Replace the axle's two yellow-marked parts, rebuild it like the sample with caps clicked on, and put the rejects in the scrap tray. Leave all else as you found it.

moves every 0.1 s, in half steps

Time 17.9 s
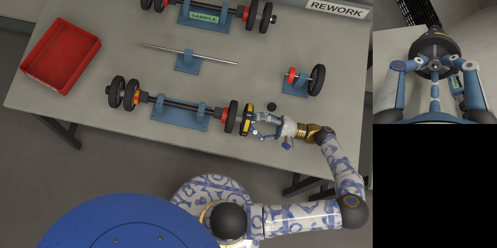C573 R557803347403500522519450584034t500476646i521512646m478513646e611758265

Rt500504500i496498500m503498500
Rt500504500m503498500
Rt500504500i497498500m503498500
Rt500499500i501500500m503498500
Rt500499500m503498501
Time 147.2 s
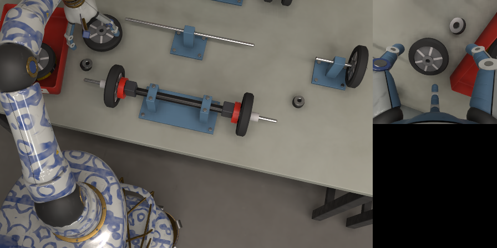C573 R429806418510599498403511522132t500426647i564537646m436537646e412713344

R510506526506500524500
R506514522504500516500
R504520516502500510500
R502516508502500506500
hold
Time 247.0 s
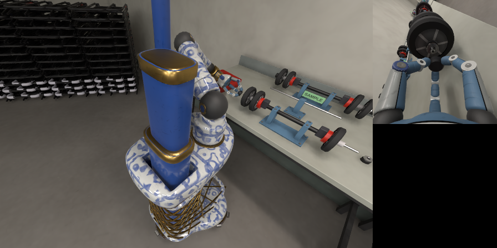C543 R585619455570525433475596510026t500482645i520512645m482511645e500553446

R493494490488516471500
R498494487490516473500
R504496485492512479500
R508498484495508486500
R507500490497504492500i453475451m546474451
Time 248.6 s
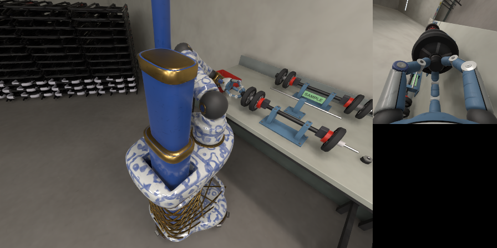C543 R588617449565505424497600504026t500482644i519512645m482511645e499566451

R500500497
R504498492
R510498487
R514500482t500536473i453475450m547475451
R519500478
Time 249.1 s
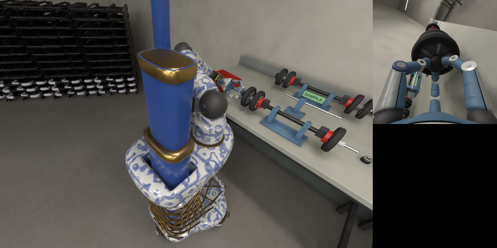C543 R589617448565505425497600504026t500482644i519513645m482512645e499565451

R522500473t500537471i455472453m545473452
R524500469
R524500469
hold
Ri455473455m545474455
hold
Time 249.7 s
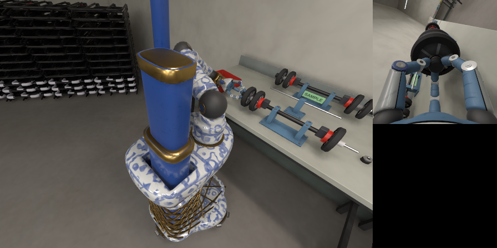C543 R589617447566506425496600504026t500482644i520512644m482510644e499564451

hold
R526498468
R526500468
Rt500534475
R521504472
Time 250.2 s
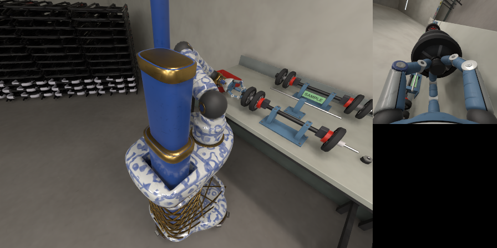C543 R590617446565505424497600504024t500485642i521511644m480506644e500564451

hold
hold
R524504469
R528504464
hold
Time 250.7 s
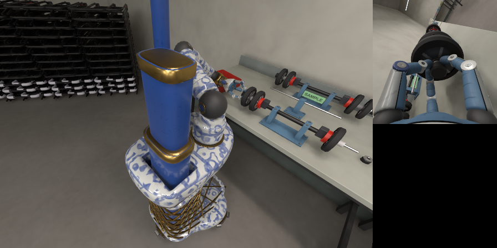C543 R592616443564504423497600503013t500491639i518505642m490489636e500564451

R521508474500500500500i455476454m543489461
Rt500526481i463487465m535497471
Rt500525483i469492472m534497473
R514514492
R512516496t500526482i468491470m535496471
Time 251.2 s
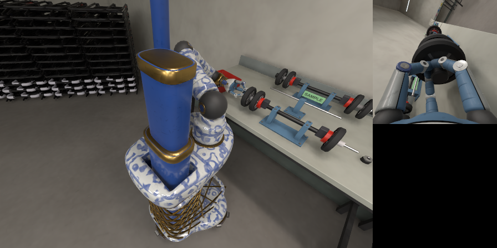C543 R592615443565504424498600503004t500493639i507494638m491489637e500564451

R509516498t500527481i468490469m535494470
Rt500517489i477494481m528498481
Rt500497501i499506500m506510500
R510516497t500479506i518517507m486522508
Rt500478507i521519508m482524509
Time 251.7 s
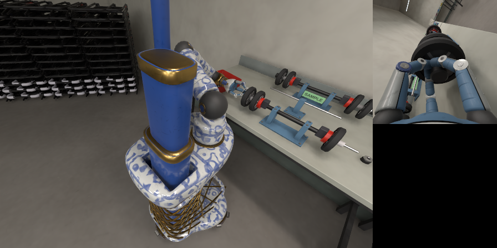C543 R592616443565504424498600503013t500487641i512493638m485493640e500564451

Rt500478507i523524510
Rt500461507i493511500m510507498
Rt500484505i459485475m541484474
Rt500509497i453478457m545479457
Rt500516495i452475452m547477452
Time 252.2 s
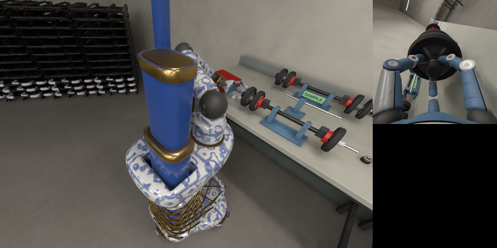C543 R591618444565504424497600503031t500467646i519506644m482504643e500566451

Rt500515495i453478455m546480456
Rt500498501i458482466m541484467
Rt500491503i462486474m537487475
Rt500485504i468489481m531490481
Rt500478505i474492488m525494488
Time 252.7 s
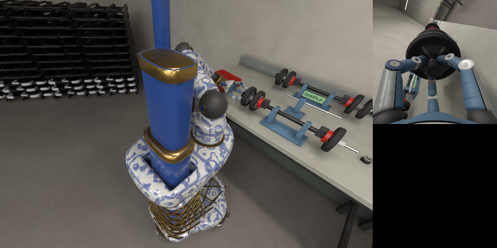C543 R591619444565505424497600504028t500471645i519504644m483501643e500565451

R510488487t500473504i480496492m519498493
R505488494t500469503i488500497m511502498
R498490501t500471501i492501499m507503499
R492490509t500471500i493502499m506504499
R486492515t500471500i494501499m506503499
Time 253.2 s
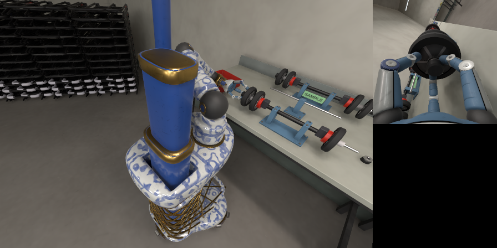C543 R591618445565504424497600503038t500460648i519508647m481506647e501565451

R480494523i494500498m506502498
R476498528t500489499i489495495m512497495
R479498528t500518500i471484482m530486482
R481498522t500540496i456475461m544478462
R488498511t500543493i456475456m543477457
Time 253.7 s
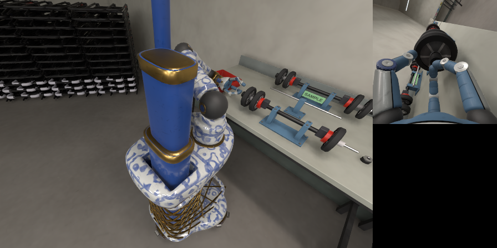C543 R585617451565504424497600503020t500460647i505495637m496494636e500566451

Rt500534489i466484471m532485474
Rt500525487i465491472m534492474
Rt500495504i506517512m493518513
Rt500500505i506516509m494517510
Rt500504505m494516508
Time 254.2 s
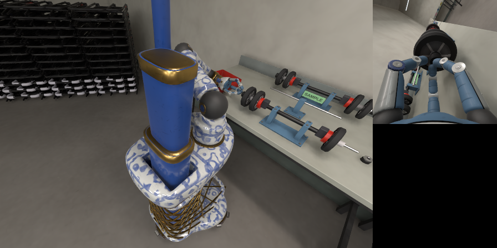C543 R585617451565504424497600503011t500475645i507500645m493498644e500566451

Rt500512502
Rt500511498i494498497m505498497
Rt500524487i474486480m526486480
Rt500504500i500501501m500501501
Rt500508497i492496495m508497495
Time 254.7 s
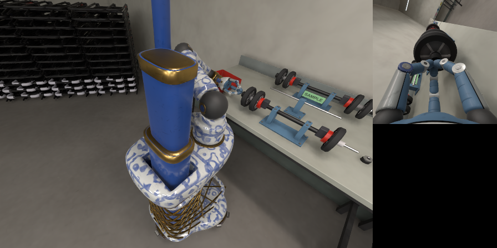C543 R585617451565504424497600503000t500490644i505501644m494501644e500566451

Rt500503500i498500499m502501499
Rt500501500i500500499m500501500
Rt500497502i503502502m496503502
Rt500500501i499500500m500501500
Rt500504498i494497497m505497497
Rt500513492i484491489m516491489
Rt500515491i481490486m519489486
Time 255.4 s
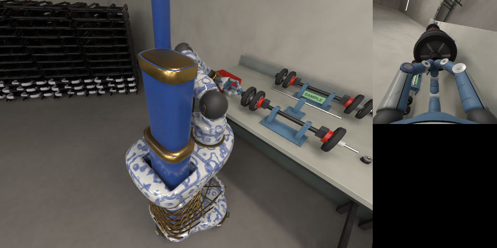C543 R585617451565504424497600503000t500492645i506502644m494502644e500566451

R503500498t500508496i490495493m511494494
R510500490t500501500i499499499m502499500e497502500
R514500485t500498501i501501501m499501501e497502500
R514500482t500499500i501500500
R518500477t500504498i494496496m506496496
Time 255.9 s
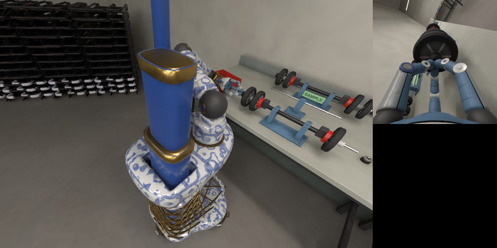C543 R586617450566504425497600503000t500491644i507503645m493503645e499566451

R521500472t500509495i487492491m513492491
R523500470t500516491i479488484m521488484
Rt500521487i473485477m527485477
R521502472t500524485i470483472m530483472
Rt500525483i468482469m532482469
Rt500525482i468482468m532482468
R524502469i467482468m533482468
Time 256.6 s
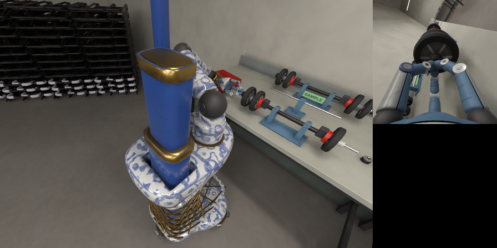C543 R587617450566503425498600503000t500494642i505502643m495502643e499566451

R528502464
R531502462t500526482i466481467m534481467
Rt500527481i466481466m534481466
R505500494501500502500 B500500500
hold
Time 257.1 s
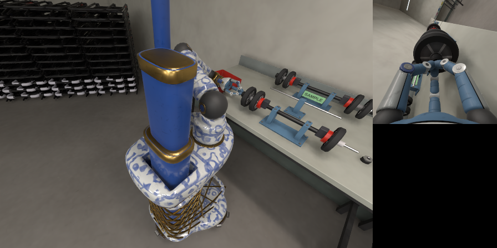C543 R587617450566504425498600503000t500494642i505502643m495502643e499566451

Ri466481465m534481465
hold
hold
R508500491
R505500496500502500500t500524483i469483470m531483470
R500500500t500522485i470483472m530483472
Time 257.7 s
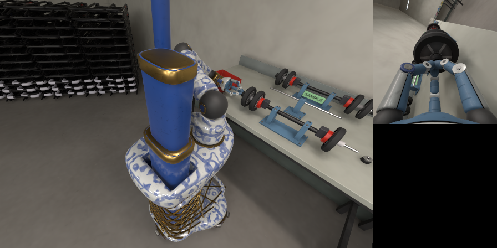C543 R587617450566504425497600503000t500494643i505502643m495502643e499566451

R498500501503502500500t500512491i480489483m520489483
R500498500t500493500i502502498m498502498
Rt500478504i519512503m481512503
Rt500478504i521513504m479513504
Ri518511504m482511504
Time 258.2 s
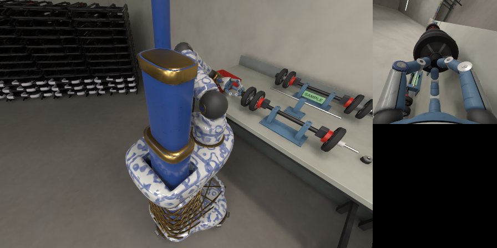C543 R586617450565505424497600504025t500477646i516509645m483509645e500565451

R500500500i511507502m490506502
Ri504502500
Rm499501500
hold
hold
R505500494
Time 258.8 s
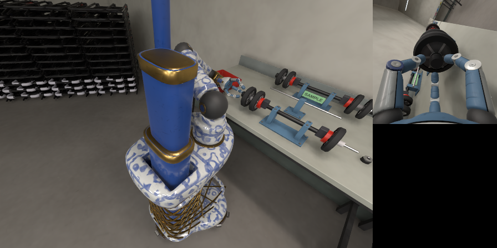C543 R586617450565505424497600504045t500470647i526515646m474515647e500565451

R510502487
R512502483
R510502487
R506500491
hold
